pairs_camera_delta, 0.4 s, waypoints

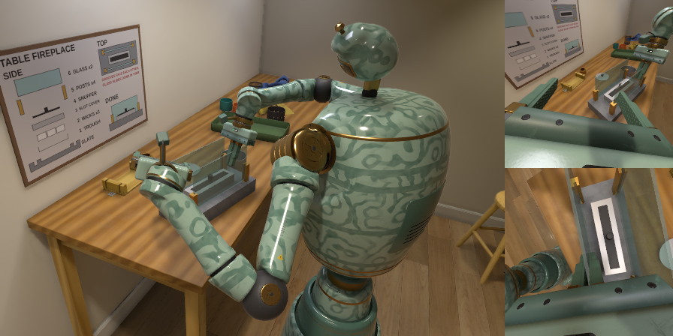R -73 -21 1217, -30 94 16, -79 -34 51, 4. L -229 -16 921, -25 -26 93, 93 22 30, 110. Base. Camera 761, 6 -86 -50

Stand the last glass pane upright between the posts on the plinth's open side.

R: position x=+0 y=+7 z=+4 rotation rx=-0.3 ry=-0.2 rz=+0.0 grip=-4 | L: position x=+1 y=+0 z=+0 | base forward=+0 left=+0 turn_left=+0.0
